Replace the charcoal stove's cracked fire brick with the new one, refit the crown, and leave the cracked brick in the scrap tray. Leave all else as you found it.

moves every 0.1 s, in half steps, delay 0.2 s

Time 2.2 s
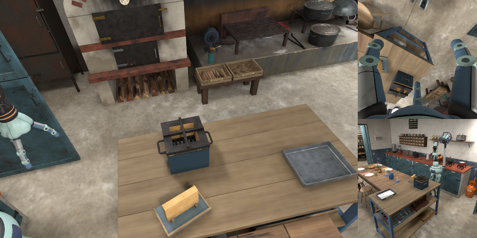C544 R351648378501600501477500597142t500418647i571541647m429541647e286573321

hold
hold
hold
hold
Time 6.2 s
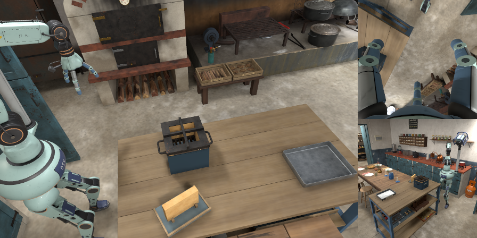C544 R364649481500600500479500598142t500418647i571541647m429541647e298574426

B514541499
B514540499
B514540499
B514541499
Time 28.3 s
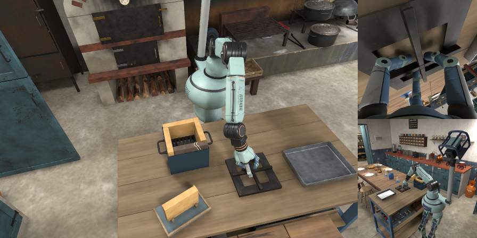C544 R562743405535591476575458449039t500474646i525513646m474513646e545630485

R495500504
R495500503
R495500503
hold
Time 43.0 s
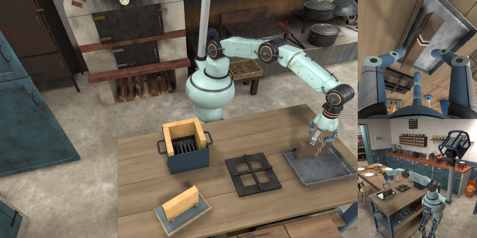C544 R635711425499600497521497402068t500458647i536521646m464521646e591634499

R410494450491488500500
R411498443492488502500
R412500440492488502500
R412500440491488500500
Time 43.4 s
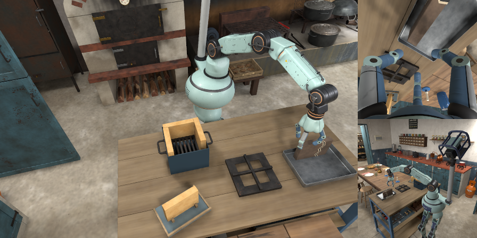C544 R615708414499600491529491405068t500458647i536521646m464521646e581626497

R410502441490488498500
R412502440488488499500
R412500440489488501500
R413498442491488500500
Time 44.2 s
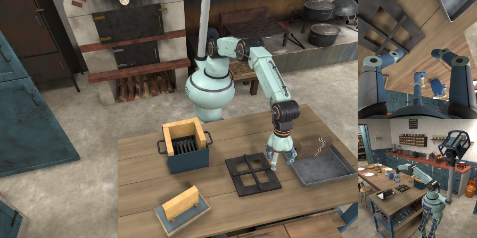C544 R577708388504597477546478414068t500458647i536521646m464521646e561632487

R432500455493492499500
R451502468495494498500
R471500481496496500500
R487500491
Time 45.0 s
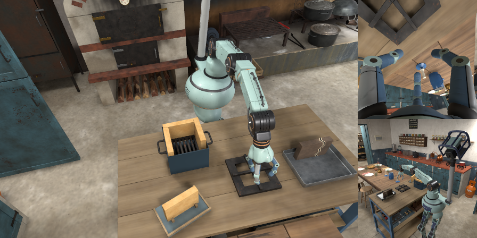C544 R561708377507596472552473419068t500458647i536521646m464521646e551643481

B490500500
B479500500
B468500500
B458500500
B449499500
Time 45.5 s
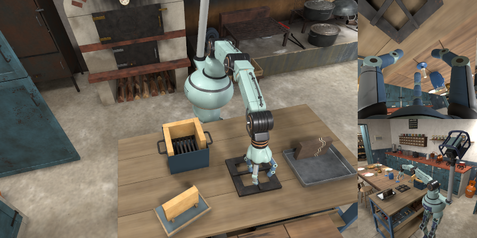C544 R556708376506596472552473419068t500458647i536521646m464521646e543642480

B442499500
B438499500
B435500500
B433500500
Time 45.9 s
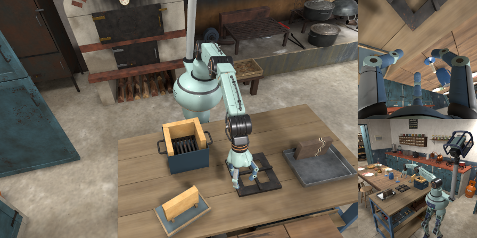C544 R533708372507596472552473419068t500458647i536521646m464521646e519643475

B434500500
B436499500
B440499500
B446499500
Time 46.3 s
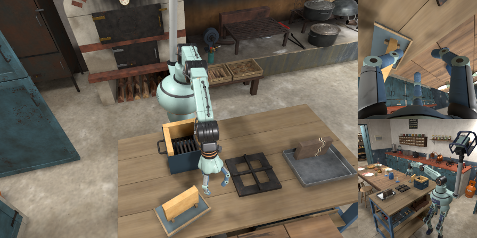C544 R504708367507596472552473419068t500458647i536521646m464521646e491643470

B455500500
B463500500
B474500500
B484500500
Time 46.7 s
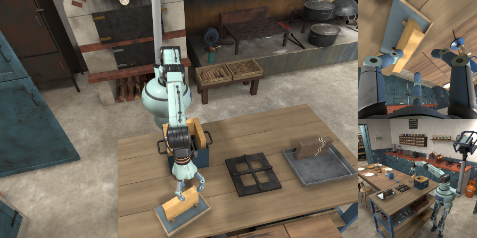C544 R482708362507596472552473419068t500458647i536521646m464521646e471643466

hold
hold
R504508500 B500500500
R502520499
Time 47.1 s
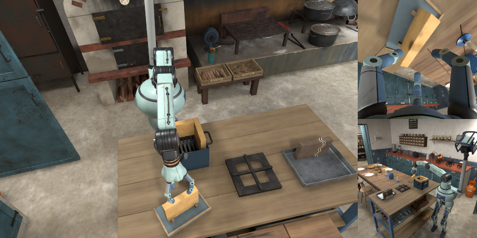C544 R477708361507596472552473419068t500458647i536521646m464521646e467642465

R497536499
R500548500
R503548501
R502542499
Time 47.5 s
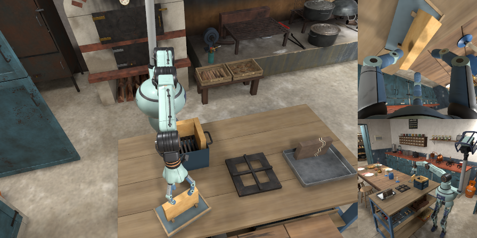C544 R477714361507596472552473419068t500458647i536521646m464521646e467645465

R500534500
R500524500
hold
hold
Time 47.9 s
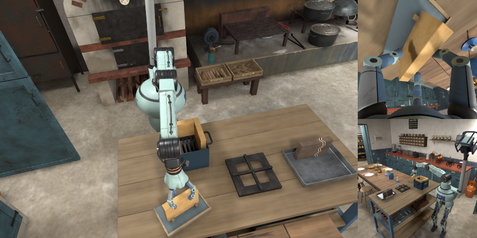C544 R477722361507596472552473419068t500458647i536521646m464522646e467648464

R498500501m500499500
hold
hold
R500492500
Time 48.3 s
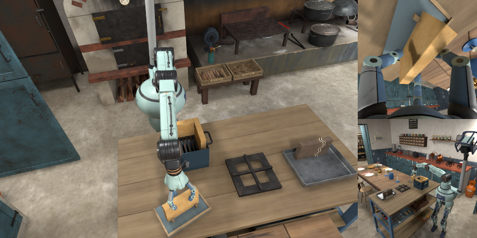C544 R477723361507596472552473419069t500458647i537522646m464522646e467648464

R500480500
R500462500i500498500m500498500
R500452500
R500458500m500499500
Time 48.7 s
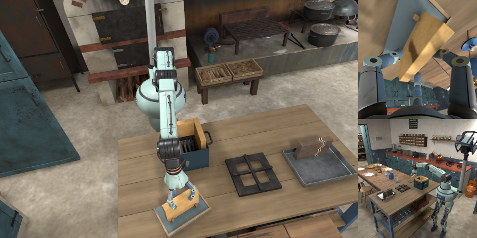C544 R477719361507596472552473419069t500458647i537522647m463521647e467646464

R500470500i499500500m500501500
R500480500i500501500m500501500
R500488500
R500492500
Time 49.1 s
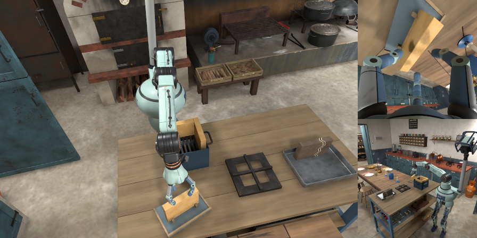C544 R477712361507596472552473419068t500458647i537521647m464521647e467644465

hold
R500498500
hold
hold
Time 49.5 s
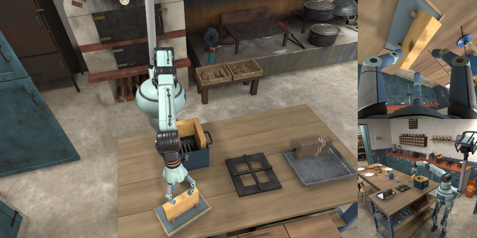C544 R477710361507596472552473419068t500458647i537521647m464521647e467643465

hold
R504512498
R508526498
R509542500
R509550500
R504546500
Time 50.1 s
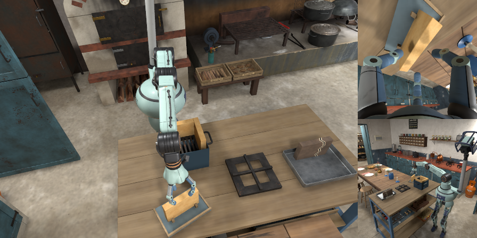C544 R478714361507596472552473419068t500458647i537521647m463521647e468646464

R502532499
R500516500
hold
hold
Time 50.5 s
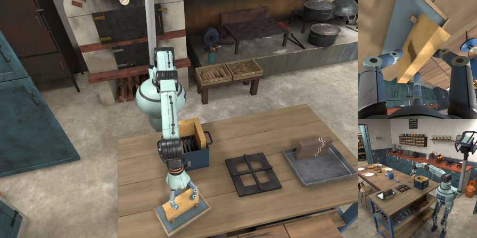C544 R479723361507596472552473419068t500458647i537521647m463521647e468649464

Rt500506500i495497500m505497500
Rt500512500i490494500m510494500
Rt500505500i496498500m504498500
Rt500508497i490494497m510494497
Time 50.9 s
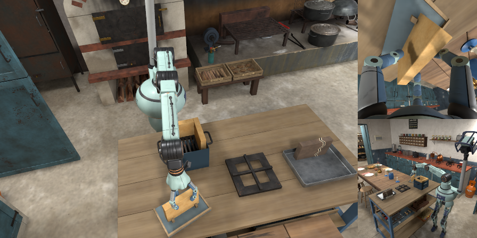C544 R479723361507596472552473419058t500464647i533519647m468519647e468649464

Rt500518494i477487491m523487491
Rt500527489i467481483m533481483
Rt500521491i475485486m525485486
Rt500514495i490490495m510490495
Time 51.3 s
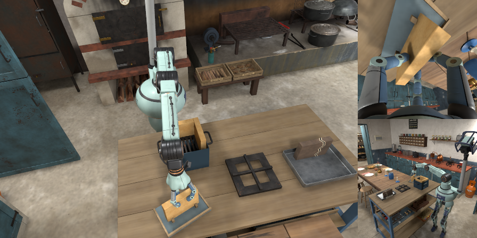C544 R479723361507596472552473419029t500473645i515513642m485513642e468649464

Rt500509497i502495500m498495500
Rt500505498i507497502m493497502
Rt500507498i504496501m496496501
Rt500516494i493490495m507490495
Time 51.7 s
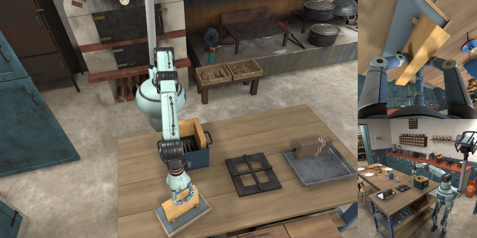C544 R479723361506596472552473419026t500472645i512513641m488513641e468649464

Rt500523490i484485488m516485488
Rt500523489i484485488m516485488
Rt500528488i482483487m518483487
Ri484484488m516484488
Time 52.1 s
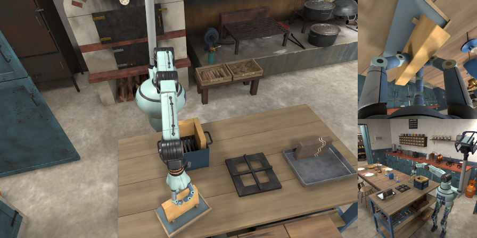C544 R479723361506596472552473419022t500473645i509512640m491512640e468649464

hold
hold
hold
R501500497
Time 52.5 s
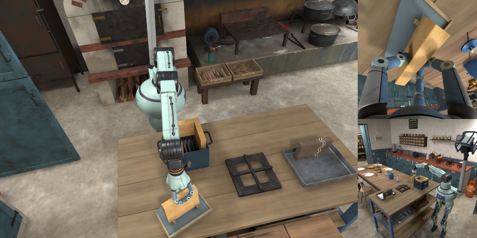C544 R479723361506596473552473419020t500473646i507512640m493512640e468649464

hold
hold
hold
R500490500
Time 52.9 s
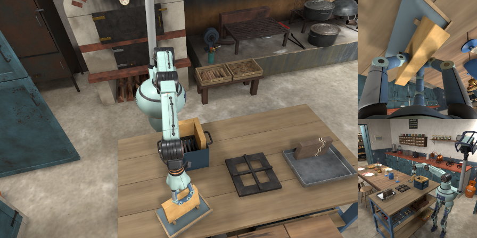C544 R479723361506596472552473419020t500473646i506512640m494512640e468649464

R498476501
R498454505
R500434513499502498500
R504424531501504502500
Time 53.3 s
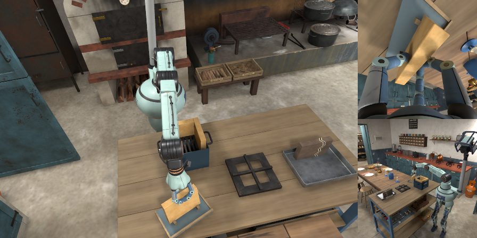C544 R479719361507596473552473419019t500473647i506511640m494511640e468646464

R510428548504508503500
R518430565506512504500
R519428577509514505500
R521426581509514505500
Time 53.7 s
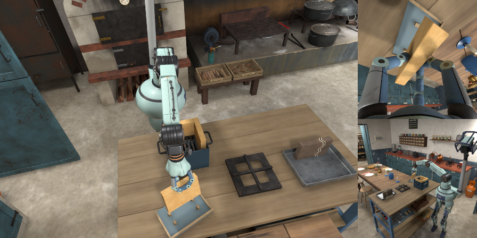C544 R481705371504597474547476415019t500473647i506511640m494511640e471627472

R522426583509514505500
R522428583511516504500
R523428580511516504500
R523426580510514502500
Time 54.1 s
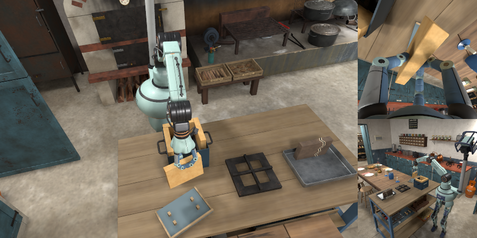C544 R485691388499598480538482409019t500473647i506511640m494511640e475609484

R521428581510514502500
R520438579511514504500
R519452573511514504500
R515474555508510503500
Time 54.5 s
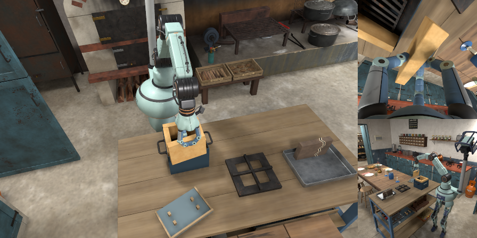C544 R489678406495599486528488405019t500473647i506511640m494511640e477596497

R509494538505508502500
R506504522
R504502513
R502498510502502499500
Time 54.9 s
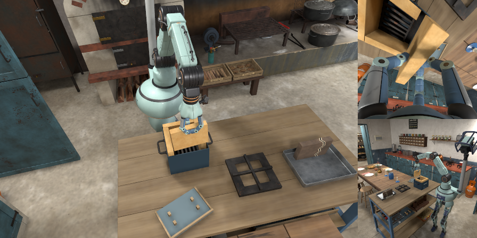C544 R492676415493599490523492403019t500473647i506511640m494511640e478592503

R502496508
R500496504503500501500
R501496502
hold
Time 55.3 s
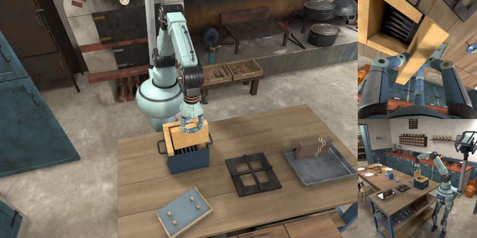C544 R492677416493599491522493403019t500473647i506511640m494511640e478592503

hold
hold
hold
hold
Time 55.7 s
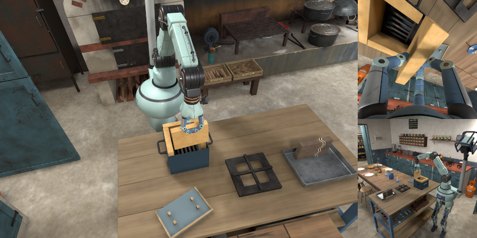C544 R492677416493599492522494403019t500473647i506511640m494511640e478592503

R499492503
hold
R499494503
hold
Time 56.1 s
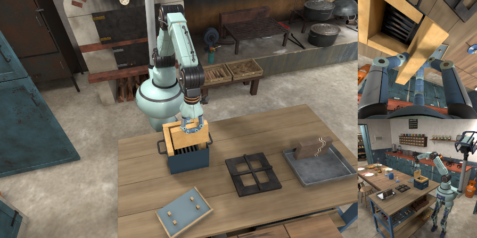C544 R492677416493599492522493403019t500473647i506511640m494511640e478592503

hold
R499504503500504500500
R500514504500506500500
R502520504500506500500
R501520502
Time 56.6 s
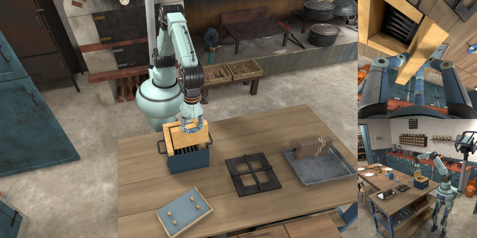C544 R492678416493599492520493402019t500473647i506511640m494511640e478592503

R497518504
R495514504
R493512503
R494514505
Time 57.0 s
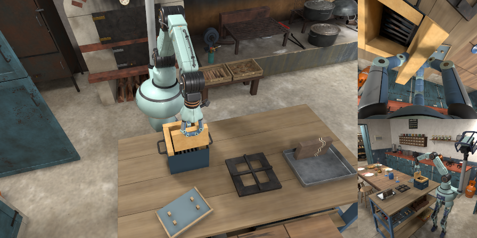C544 R492683417493599492518493402019t500473647i506511640m494511640e479593502

R495518504
R499518503
R500516500t500529485i487486489m513485489
R501510502
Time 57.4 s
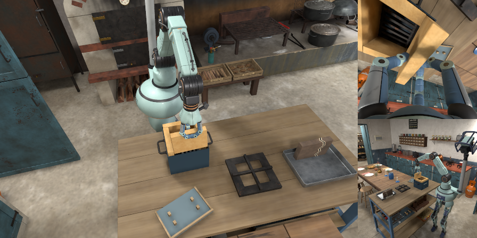C544 R491688417493599492518493402019t500473647i506511640m494511640e479594501

R499504503
R499500503
hold
R500494500
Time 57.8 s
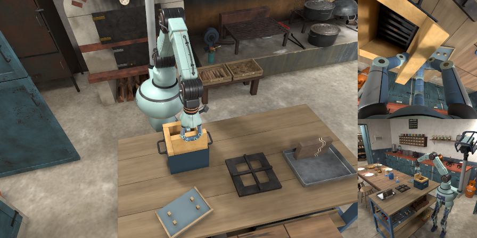C544 R491691417493599492518493402019t500473647i506511640m494511640e479595500

R500494500
hold
hold
R503504501
R504518498499498503500
